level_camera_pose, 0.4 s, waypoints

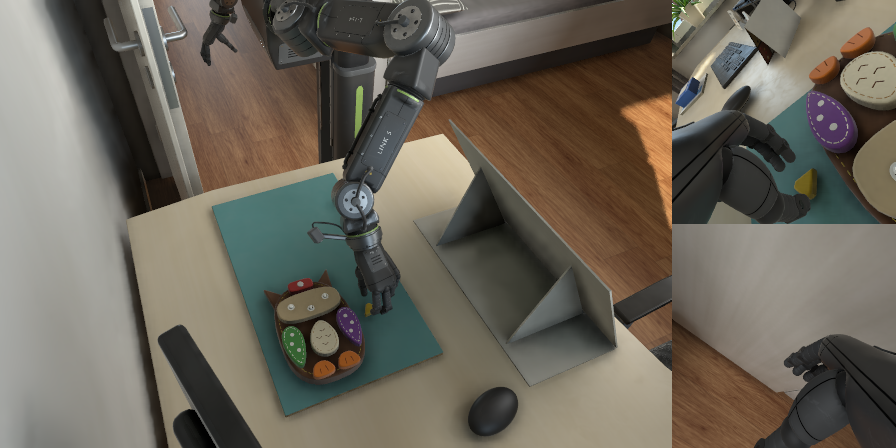R -383 883 1570, 27 96 8, -90 28 -34, 81, tips 13 -10 103, 18 89 104, 3 90 105, -11 90 102, -24 88 86. L 68 785 524, 0 100 0, -50 0 87, 30, tips 13 -18 105, 20 -60 105, 5 -60 106, -8 -34 56, -18 -33 50. Base. Camera 1571, 0 74 67, 100 0 0
R404721643527596508410528466081t500500500i500500500m500500500r500500500l500500500 L517696381500600500450500587030t500500500i500500500m500500500r500500500l500500500 B500500500

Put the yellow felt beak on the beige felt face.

L517702381500600500451500587014t500492500i500507500m500508500
